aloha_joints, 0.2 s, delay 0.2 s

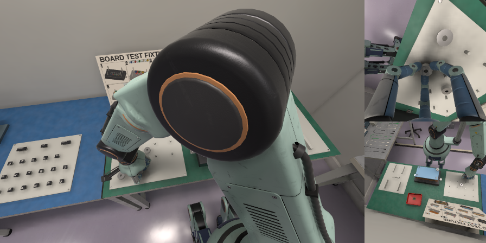R joints -49 25 116 -15 34 62, 261 331 24, 0 -1 -100, 100 0 0, 20, tips 0 -17 146, 16 10 146, -17 8 145. Torso joints 165. Base. Head -10 56. Camera 50 198 643, 55 -10 -83, -17 -98 0
[-0.853, 0.431, 2.019, -0.268, 0.585, 1.075, 0.14, 0.000, -0.017, 0.146, 0.016, 0.010, 0.146, -0.017, 0.008, 0.145, 0.165, 0.000, 0.000, 0.000, -0.175, 0.976]

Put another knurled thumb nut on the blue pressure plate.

[-0.842, 0.292, 2.019, -0.213, 0.721, 0.744, 0.04, 0.000, 0.003, 0.136, -0.009, -0.005, 0.129, 0.008, -0.004, 0.130, 0.165, 0.000, 0.000, 0.000, -0.174, 0.976]
